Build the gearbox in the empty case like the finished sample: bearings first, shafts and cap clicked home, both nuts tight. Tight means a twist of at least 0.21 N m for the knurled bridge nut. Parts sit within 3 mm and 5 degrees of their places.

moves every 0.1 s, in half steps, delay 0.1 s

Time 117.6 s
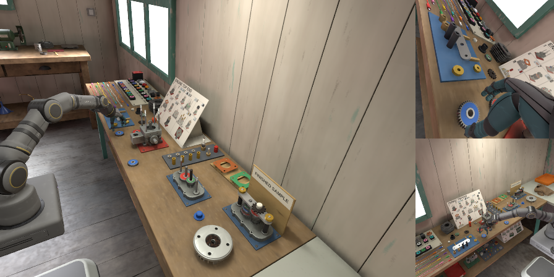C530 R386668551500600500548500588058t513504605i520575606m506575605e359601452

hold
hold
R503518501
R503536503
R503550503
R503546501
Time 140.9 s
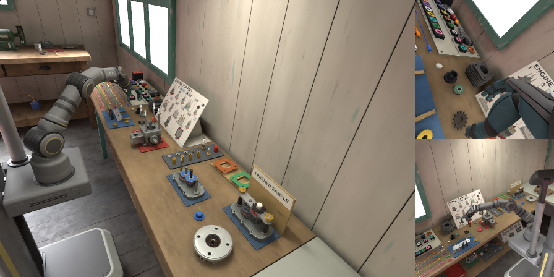C530 R401642597501600500559499581058t512504605i520574605m505575605e376588496

B523532499
B516522499
B508511499
R500496496
hold
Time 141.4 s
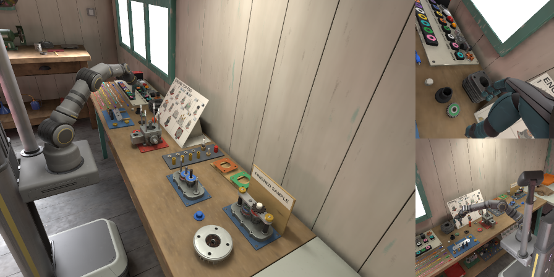C530 R403642609501600500560500580058t512504605i520574605m505575605e377588508

hold
hold
hold
hold
R505512507500490500500t501504500i500497500m500496500
R506528517500478500500i500499500m500498500
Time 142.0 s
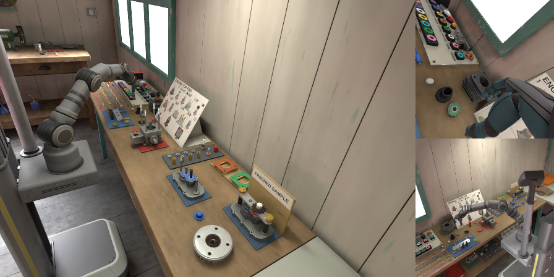C530 R402642609501600500559499580058t512504605i520574605m505575605e377588508

R510544526500468500500t501513500i500494500m500494499
R511552530500462500500t500502500i500499500m500499500
R511556528501460502500t500511499i500494500m500493499
R510558526501458502500t500496500i500501500m500501500
R510560520500458500500i500501500m500501500
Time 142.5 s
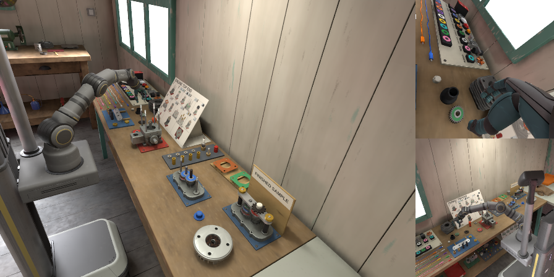C530 R404652614500600500538500593042t513514604i520569606m505568605e384597512

R506560517500460500500
R506556511500466500500
R504548505501474502500
R503532501501484502500
hold
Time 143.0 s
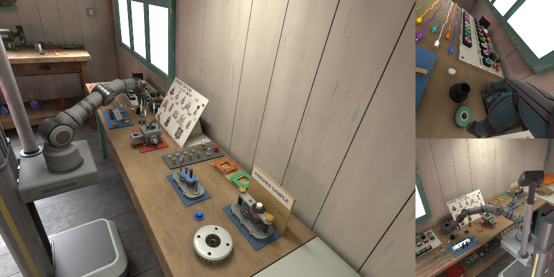C530 R405664617500600500513500599049t513508605i520570606m505570605e389608515

hold
hold
R501522497
R501544497502500499500
R501562497
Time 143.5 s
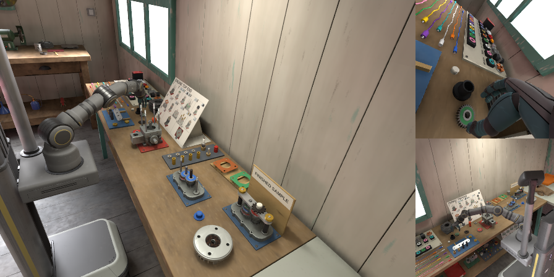C530 R405666618500600500511500599049t513508605i520570606m505570605e389608515

R502558499
R502538499
hold
hold
hold
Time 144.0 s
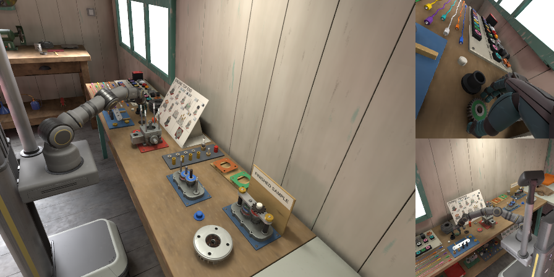C530 R405676618500600500511500599049t513508605i520570606m505570605e390612516

R501498497t500502500i500498500m500497500
Rt500505500i500495500m500495500
Rm500495500
Rt500505500i500495500m500495500
Rt500504500i500495500m500495500
Rt500504500i500495500m500495500
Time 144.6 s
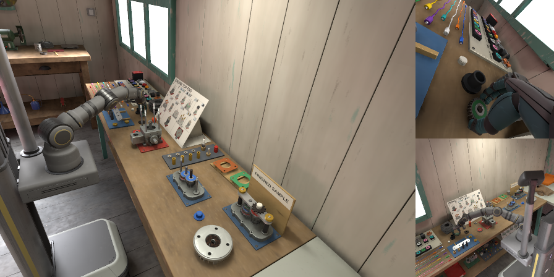C530 R405676617500600501511499599037t513514605i520564606m505563605e390612516

Rt500504500i500494500m500495500
Rt500502500i500499500m500499500
Rt500506499i500498499m500499499
Rt500511498i499496499m500497499
R502496499t501512498i499495499m500496499
R502484499t501512498i499493499m500494499
R499468496500502500500
R483440478500506500500
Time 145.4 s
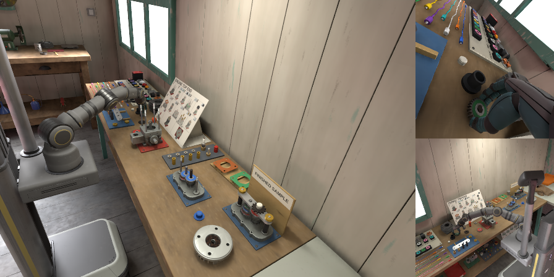C530 R405676617500600500511500599033t513516605i520562605m505562605e390612516

R470418454500512500500
R463406413500516500500
R467410378500520500500
R479428348498520501500
R486446332498522501500
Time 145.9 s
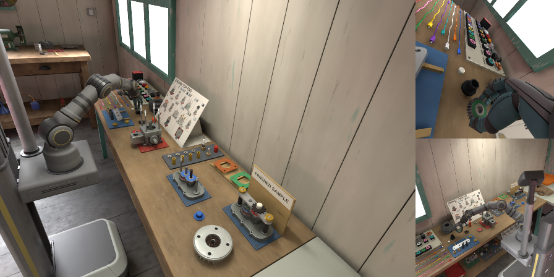C530 R400660606501600501519499598033t513516605i520562605m505561605e387590505

R493462327498522501500
R498470328498522501500
R504476338498520501500
R508480350496518501500
R514484356496518501500
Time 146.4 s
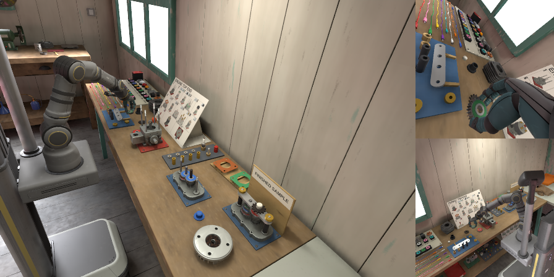C530 R397651568501600501536498593033t513516605i520562605m505561605e368566474

R523482350496520501500
R531476343498520501500
R540470340500520500500
R549468341501520502500
R563470342501520502500
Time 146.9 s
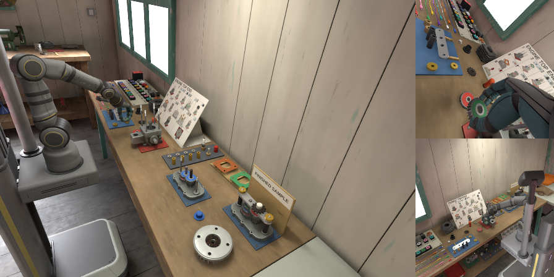C530 R403647535501600500549499587033t513516605i520562605m505561605e341566459

R575470346500522500500
R588470352500522500500
R599470358498522501500
R610472365498520501500
R620472370498522501500
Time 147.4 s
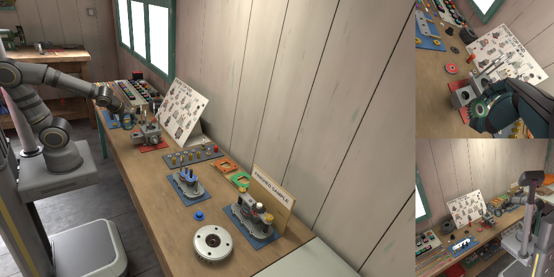C530 R417641506500600501561499579033t513516605i520562605m505561605e335568455

R627474378497522499500
R636474385497522499500
R641474392497522499500
R645474397497522499500
R649476402497522499500
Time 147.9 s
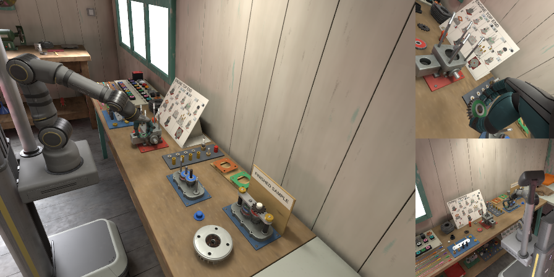C530 R446635478500600501574499567033t513516605i520562605m505561605e357564459

R653482407497522499500
R655496412497522499500
R650518421499520498500
R635550439499516498500e631556491
R611572461499512498500
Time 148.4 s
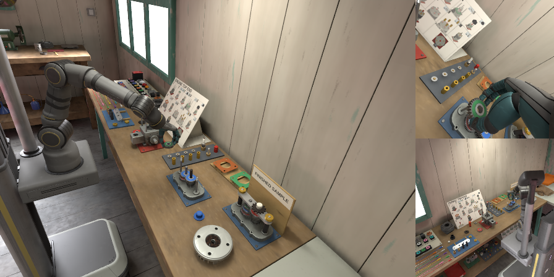C530 R477634458499600500584500555033t513516605i520562605m505561605e386571461

R577576482
R545560496
R520536503
hold
hold
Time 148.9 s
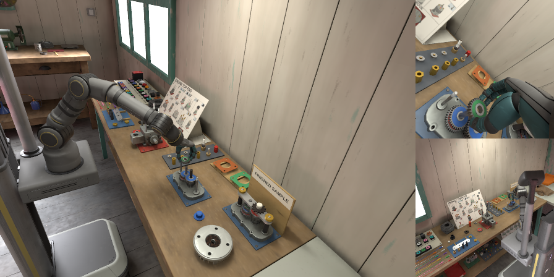C530 R490646455500600500586500551033t513516605i520562605m505561605e396577460

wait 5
R500500500
hold
hold
hold
R501508502
R503516503499500498500
R504522505499500496500
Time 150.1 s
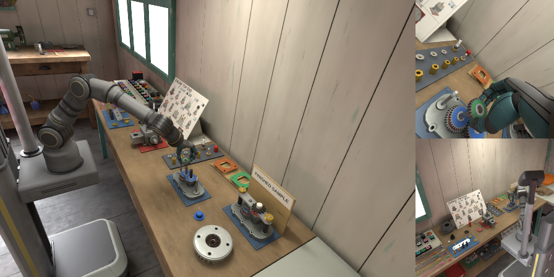C530 R490647455500600500586500551033t513516605i520562605m505561605e397578460

R506522504t502512498m500494498
hold
R503508501
hold
R500500500
